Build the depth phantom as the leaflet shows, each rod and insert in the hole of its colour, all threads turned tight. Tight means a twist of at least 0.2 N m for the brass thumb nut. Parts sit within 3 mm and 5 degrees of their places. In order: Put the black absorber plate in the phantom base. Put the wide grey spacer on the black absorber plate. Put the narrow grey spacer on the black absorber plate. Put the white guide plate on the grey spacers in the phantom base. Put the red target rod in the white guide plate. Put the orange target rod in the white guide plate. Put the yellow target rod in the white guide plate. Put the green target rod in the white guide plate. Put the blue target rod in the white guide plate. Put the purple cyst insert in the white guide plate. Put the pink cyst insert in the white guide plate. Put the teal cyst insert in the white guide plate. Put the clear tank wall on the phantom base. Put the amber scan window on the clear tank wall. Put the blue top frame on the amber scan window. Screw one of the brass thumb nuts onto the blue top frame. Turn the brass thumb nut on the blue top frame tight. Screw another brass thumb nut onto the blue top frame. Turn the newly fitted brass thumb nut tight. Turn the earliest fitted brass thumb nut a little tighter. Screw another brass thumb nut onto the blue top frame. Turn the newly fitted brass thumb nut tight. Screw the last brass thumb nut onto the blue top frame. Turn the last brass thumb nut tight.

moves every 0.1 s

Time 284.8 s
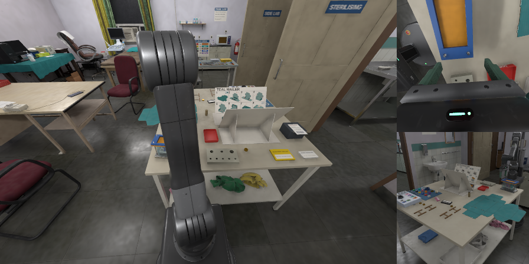C540 R482629395499600500510500599096e485516320 E496540

R559500502500501499500
R559499503
R558500503500501499500
R558500503
R558500503
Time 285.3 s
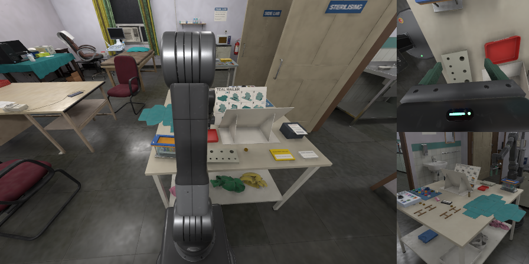C540 R513629396499600500512500599096e494516323 E496540

R558500503500501499500
R558499503
R558500503
R558500503500501500500
R558500503
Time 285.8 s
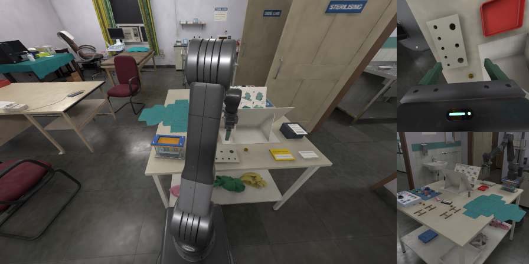C540 R544629398499600500513500599096e506519329 E496540

R558499503500501499500
R557499502
R556502502
R555506502500501499500
R545519502
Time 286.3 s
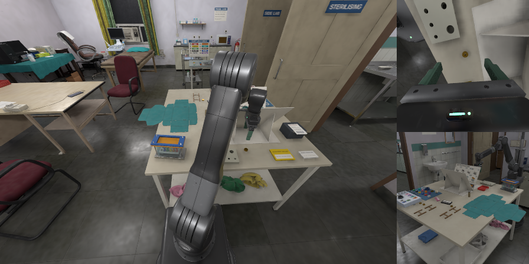C540 R574631400500600500515500599096e521526337 E496540

R528537501
R513548500
R503549500
R499540499
R498527499
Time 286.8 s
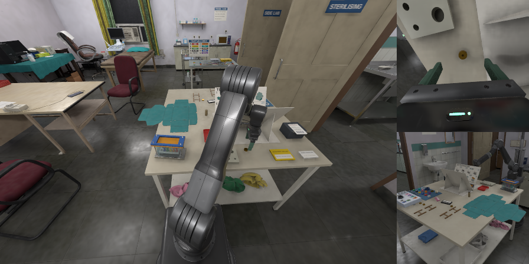C540 R580654400500600499515501599096e530536347 E496540

R499514499
hold
hold
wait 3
R498499499
hold
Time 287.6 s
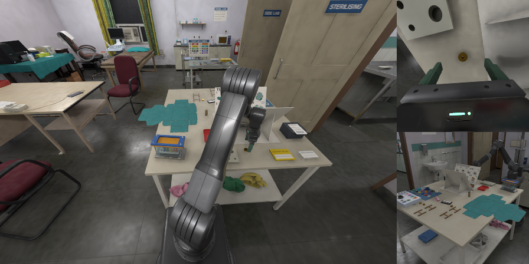C540 R580657400500600500515500599096e531538349 E496540

hold
hold
R499507499501503500460
R499515499501506500460
R499520499500505500460
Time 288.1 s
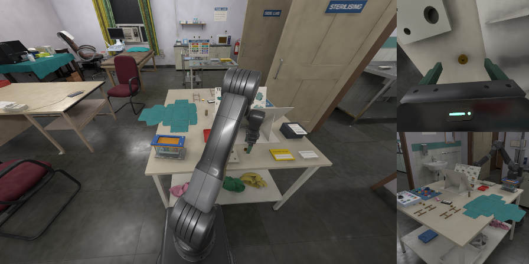C540 R579661400500600500520500598088e532539350 E496540

R499520499500503500500
R498517499500502500463
R499512499
R499505500
hold
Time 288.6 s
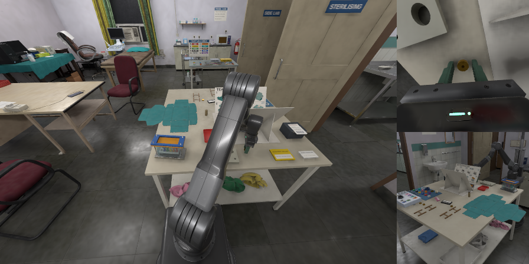C540 R579668400500600500522500598040e533543353 E496540

R499499499
hold
hold
hold
R499499499500500500460
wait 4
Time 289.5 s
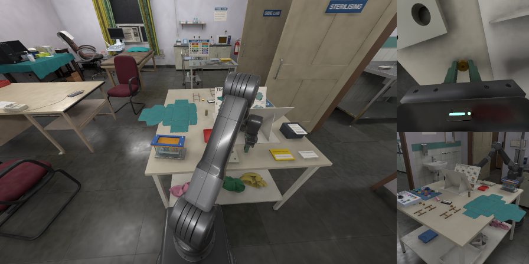C540 R579668400500600500522500598023e533543353 E496540

hold
R500498499
R500497499
R499492499
R499485499
R499471499
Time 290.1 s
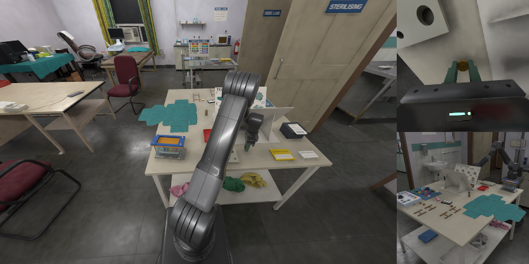C540 R579665400500600500522500598023e533542352 E496540

R500455500
R499445499
R499442499
R493444498500497500500
R482449496500491500500
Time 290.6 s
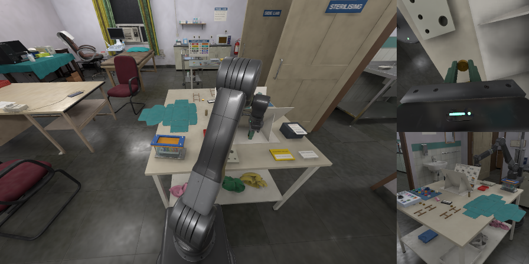C540 R577635400500600500519500598023e526530341 E496540

R467463494500483500500
R453481492500476500500
R445494491500472500500
R442497490500470500500
R442498489500470500500
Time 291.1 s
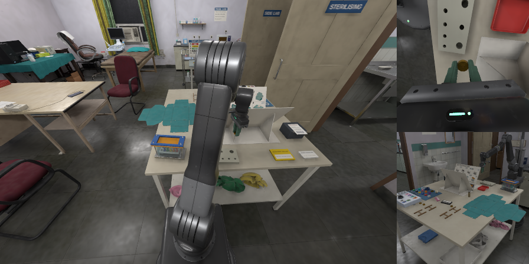C540 R554628396500600500477500597023e511520330 E496540

R442498490500470500500
R442498490500470501500
R442498490500470501500
R443498490500470500500
R443497490500470500500
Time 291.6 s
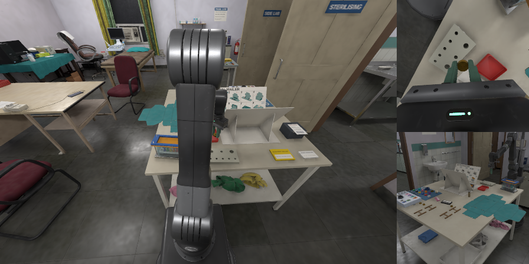C540 R521627391501600500425500566023e499515320 E496540

R442497490500470501500
R442498490499470501500
R443498490499470500500
R443498491500470501500
R445498491500471501500
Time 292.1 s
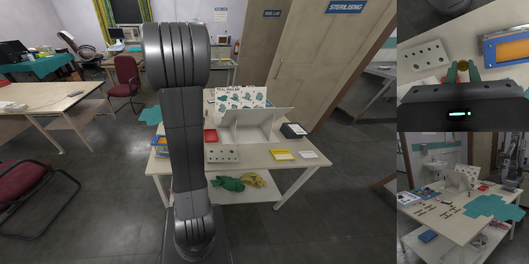C540 R493626387501600500402501521023e490513312 E496540

R449499491500473501500
R459499493500478501500
R472498496500485501500
R485499498500492501500
hold
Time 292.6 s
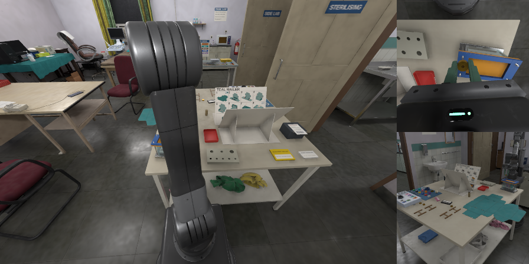C540 R474626384500600500401500486023e486513310 E496540

R499500500500500500500
R500499500
hold
R501503500
R501511500
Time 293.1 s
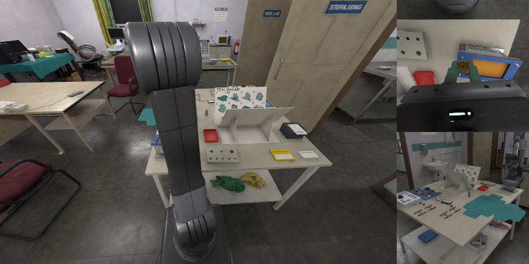C540 R474627384500600500401500486023e485513310 E496540

R501517500
R501518500
R501514499
R501510499
R500506499500512500500
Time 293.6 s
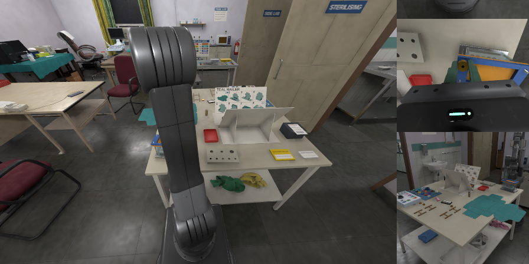C540 R475635384500600500401500488023e483514315 E496540

R500502500500535500500
R500500500501551500500
R500500500501556500500
R500500500500557500500
R500500500500557501500
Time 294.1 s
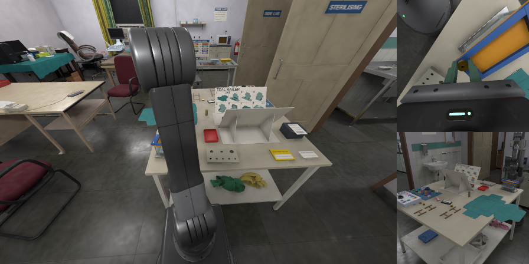C540 R474635384500600500432500573023e483514316 E496540

R500500500500556500500
R500500500500556500500
R500500500500557500500
R500500500500557500500
R500500500501557500500
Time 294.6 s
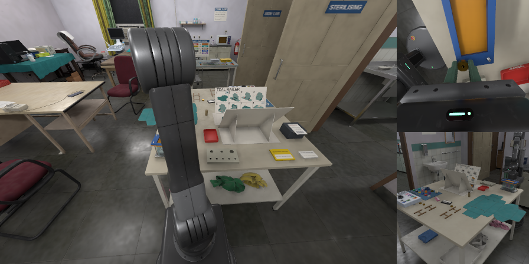C540 R474635384500600500529500596023e483514316 E496540

R500500500500556500500
R500500500500556501500
R500500500501557501500
R501500500500557500500
R501500500500557500500
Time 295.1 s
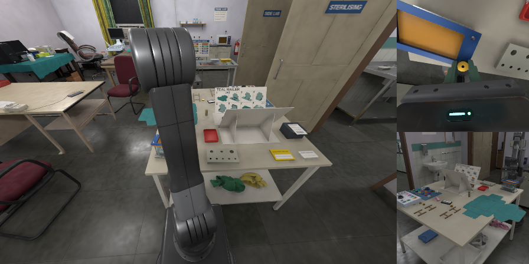C540 R474635384500600500597500523023e483515316 E496540

R501500500500557500500
R500500500500556500500
R500500500501556500500
R500500500501557500500
R500500500500557500500
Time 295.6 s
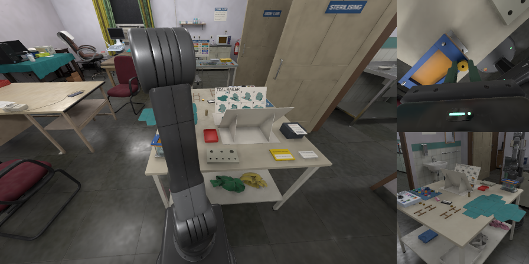C540 R475635384500600500568500427023e483515316 E496540

R500500500500557501500
R500500500501557500500
R500500499501556500500
R500500499501556501500
R500500499500557501500
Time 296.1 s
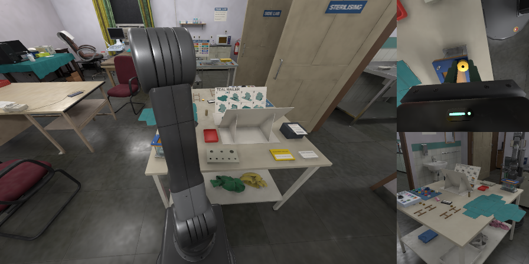C540 R475635384500600500471500404023e483514316 E496540

R500500500500557500500
R500500500500557500500
R500500500501544500500
R500500500501522500500
hold
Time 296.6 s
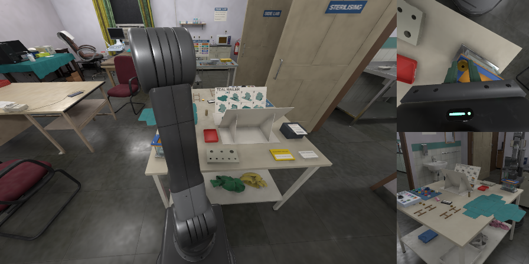C540 R475635384500600500415500447023e483514316 E496540

hold
R500500500500500500510
hold
hold
hold
R500500500500495500500
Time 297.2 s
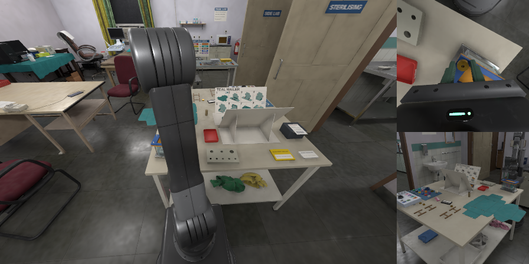C540 R475635384500600500415500447033e483514316 E496540

R500499499500475500500
R500499500500453500500
R500499500500443500500
R500500499500441500500
R500500499500440500500
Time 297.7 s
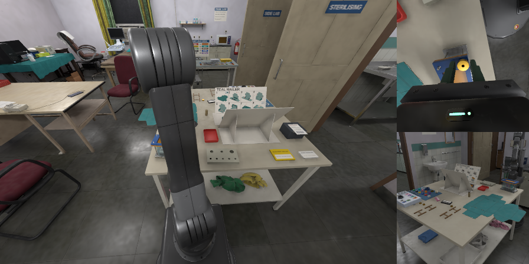C540 R474635384500600500489500401033e483514316 E496540

R501499499500440500500
R501499500500440500500
R500500499500440500500
R500500499500440500500
R500499499500440500500
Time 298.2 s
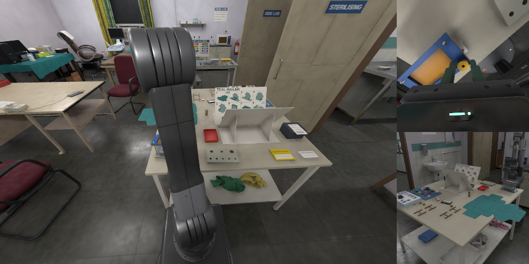C540 R474635384500600500584500446033e483514316 E496540

R501499500500440500500
R501500500500440500500
R500500499500440500500
R500500499500440500500
R500499499500440499500
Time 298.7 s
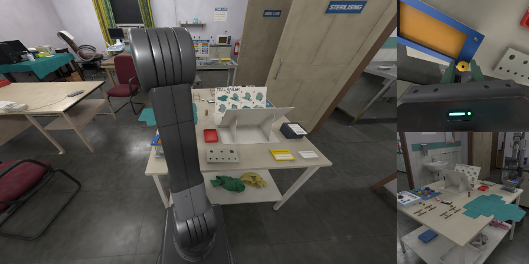C540 R474635384500600500586500551033e483514316 E496540

R501499500500440499500
R500499499500440500500
R500500499500441500500
R500500499500441500500
R501500500500440500500
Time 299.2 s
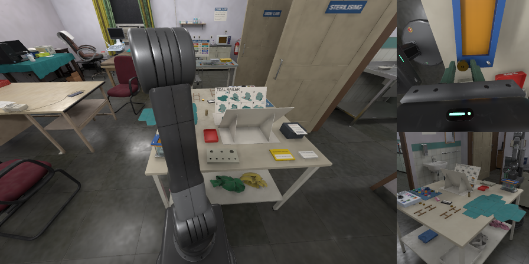C540 R474635384500600500493500600033e483515316 E496540

R501499500500440500500
R500499499500440500500
R500500499500440500500
R500500499500440500500
R501500499500440500500
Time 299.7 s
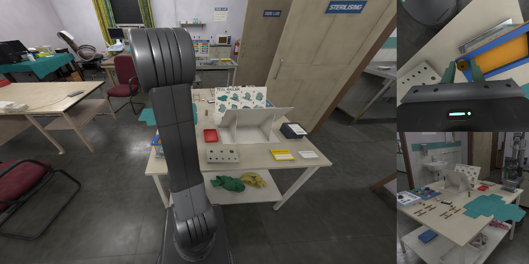C540 R474635384500600500408500538033e483515316 E496540

R501499499501444500500
R500499500501465500500
R500499500500487500500
hold
hold
R500500499
